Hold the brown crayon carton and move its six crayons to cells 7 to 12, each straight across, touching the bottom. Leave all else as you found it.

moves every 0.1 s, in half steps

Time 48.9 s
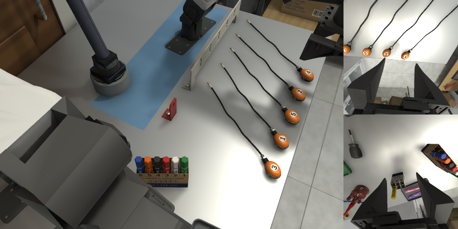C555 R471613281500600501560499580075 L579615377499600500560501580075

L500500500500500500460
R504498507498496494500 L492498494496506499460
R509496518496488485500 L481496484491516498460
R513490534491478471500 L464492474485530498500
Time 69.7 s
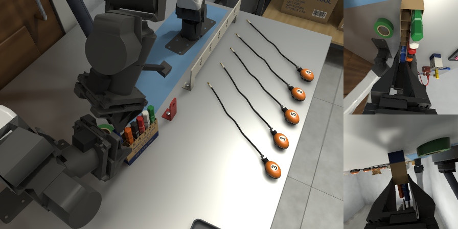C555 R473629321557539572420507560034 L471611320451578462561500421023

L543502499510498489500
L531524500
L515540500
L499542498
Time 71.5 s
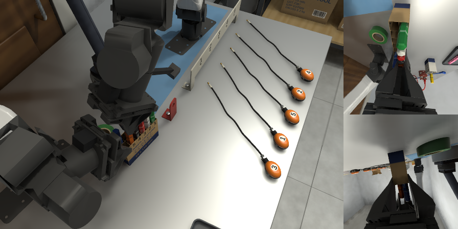C555 R473629321557539572420507560034 L475615320454582465562501421013

L501424496
L501412498
L500416500
L495432505496500501500
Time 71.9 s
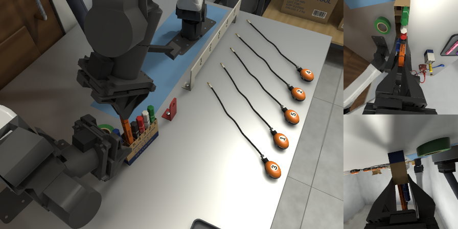C555 R473629321557539572420507560034 L475599320454582465561500421013

L491448513491500498500
L487466522482500494500
L482470534469500492500
L480478542463500491500
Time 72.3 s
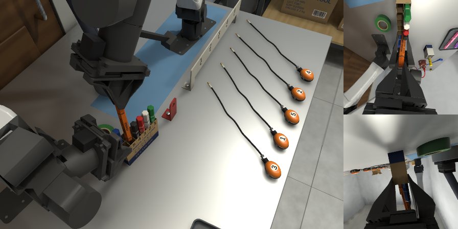C555 R473629321557539572420507560034 L473596323458580457561490421013

L481488538465500493500
L484498527474498494500
L491502515484498496500
L496502507
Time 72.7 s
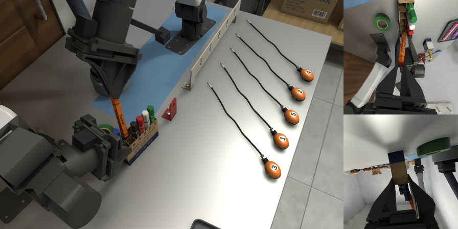C555 R473629321557539572420507560034 L471596327461575447561478424013

hold
hold
L497502503496498501500
L493514504496496499500
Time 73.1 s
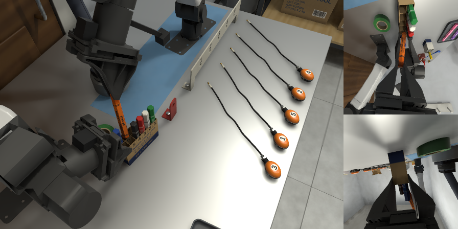C555 R473629321557539572420507560034 L471597328461575447561477424013

L488516509
L485508514
L490506519
L496506517
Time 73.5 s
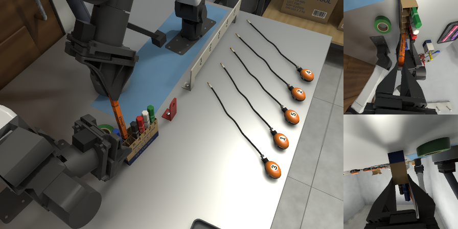C555 R473629321557539572420507560034 L469599329463574444562475425013

L503508512507500502500
L509512502517500504500
L513516486531502508500
L514518474540502512500
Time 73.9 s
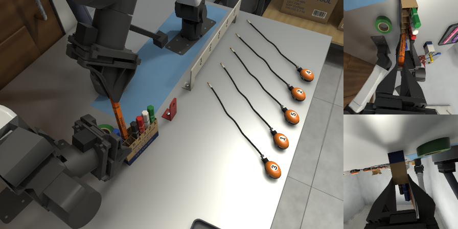C555 R473629321557539572420507560034 L471600327460577450562483424012

L512518476534502510500
hold
L504506499511500501500
L505504503506500500500
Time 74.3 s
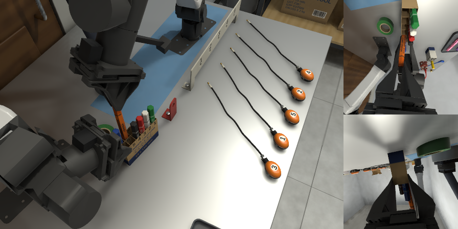C555 R473629321557539572420507560034 L471601325457580458562493422012

hold
hold
L504516491513502503500
L503530481520502505500
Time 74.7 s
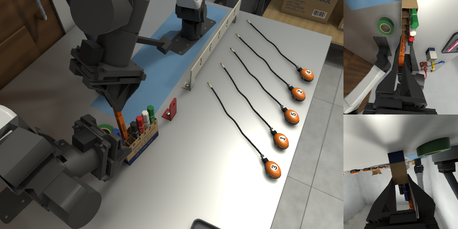C555 R473629321557539572420507560034 L472602324456581461562496422012

L501554481
L500570492509502502500
L499568498501502502500
L502564499
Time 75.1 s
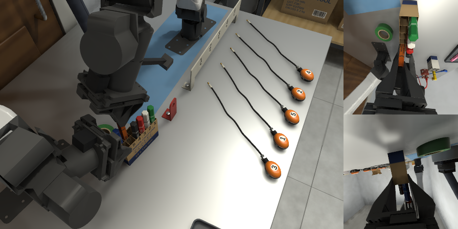C555 R473629321557539572420507560034 L472611322455582465562501422012

L502540501
hold
L502506501
hold
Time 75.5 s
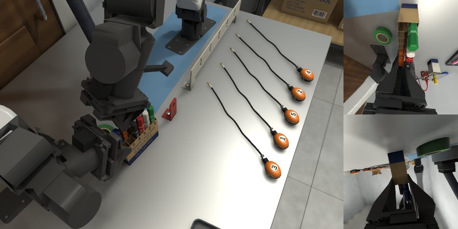C555 R473629321557539572420507560034 L472615322455582465562501421012

L502506501500502500511
hold
L502502499
L502482499
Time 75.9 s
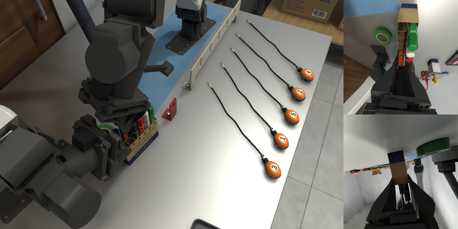C555 R473629321557539572420507560034 L472615322455582465562501421023

L504462499
L513456503
L524464506499500502500
L534482510497500503500
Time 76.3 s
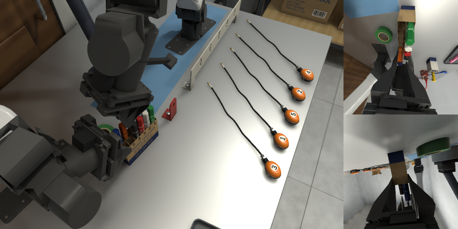C555 R473629321557539572420507560034 L474611323455583467562502421023

L534486506493500504500
L524498504
L509514502
L498528499499502502500
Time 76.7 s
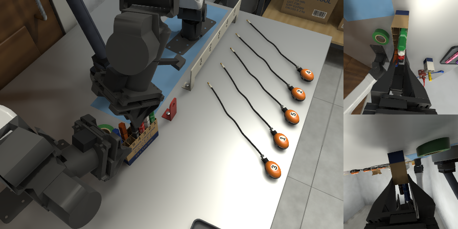C555 R473629321557539572420507560034 L477613324454582465562501422023

L493532498502502501500
L493522496
hold
L498518499
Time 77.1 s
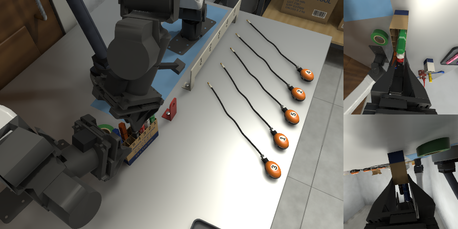C555 R473629321557539572420507560034 L477614323454581464562500421023

hold
L496518501504502499486
hold
L498514501
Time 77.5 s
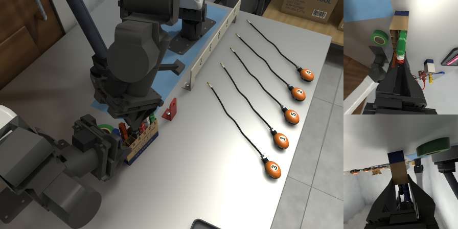C555 R473629321557539572420507560034 L477615323454582465562501421012

L498512501502500499495
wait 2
L498510501502500499504
L498490501
L498466499500502500500
L498436499
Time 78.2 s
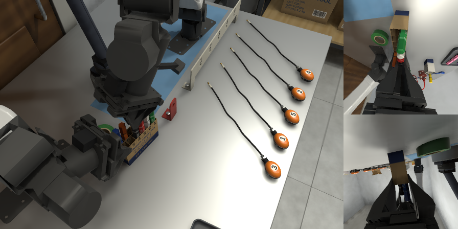C555 R473629321557539572420507560034 L477613323454582465562501421012

L498418499
L498418499
L497426503
L494442508494500500500
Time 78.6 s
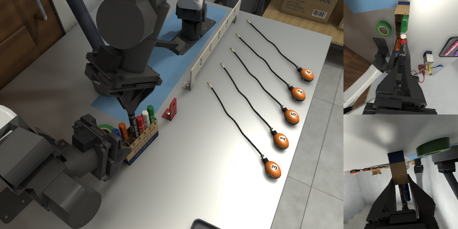C555 R473629321557539572420507560034 L477600323454581465561501421012

L490456517486500495500
L483472529475500492500
L479480540466500490500
L479490540465498491500
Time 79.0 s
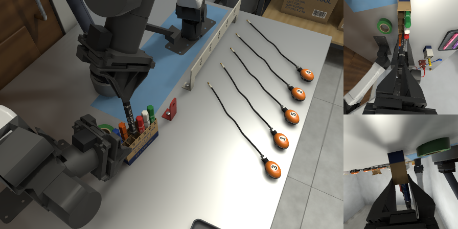C555 R473629321557539572420507560034 L475596327457579457561490421012

L481498532467498492500
L487502520
hold
hold
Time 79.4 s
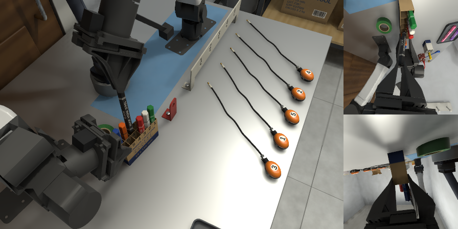C555 R473629321557539572420507560034 L472596331460575447561478424012

hold
L499504502496498501500
L495512505496496499500
L490514511
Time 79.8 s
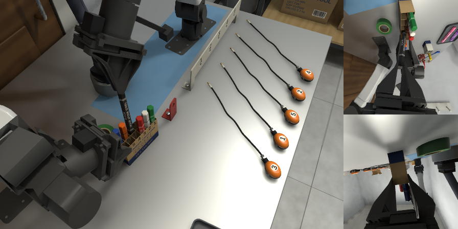C555 R473629321557539572420507560034 L472597331461575446561477424012

L487506514
L492504518
L499504521
L506506515507500504500
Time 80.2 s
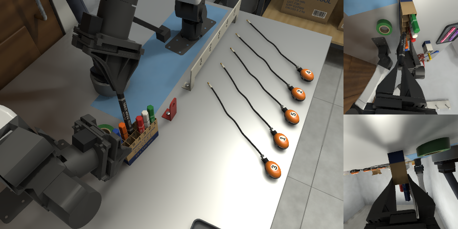C555 R473629321557539572420507560034 L471599333462573444562475425012

L511510503518502506500
L512514489531502508500
L512518474540502512500
L511520479534500510500
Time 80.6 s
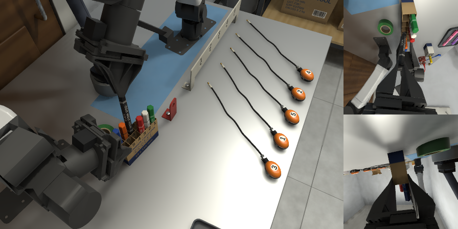C555 R473629321557539572420507560034 L473599330458577452562486423012

L506516492522500507500
hold
hold
L503518495513502503500
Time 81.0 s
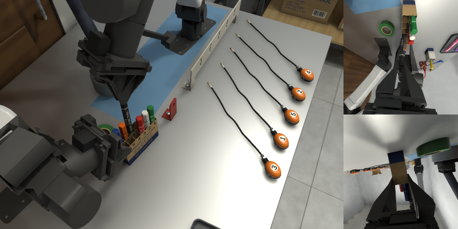C555 R473629321557539572420507560034 L474601328456579457563493422012

L504534484520502505500
L505556486
L503570495509502504500
L501568504
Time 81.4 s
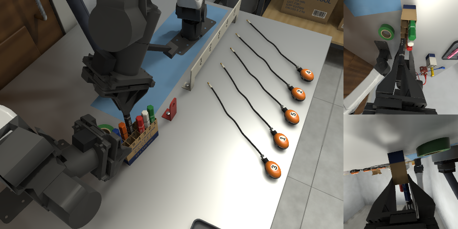C555 R473629321557539572420507560034 L474607326454581464562500422012

L502566506
L503542505
hold
hold
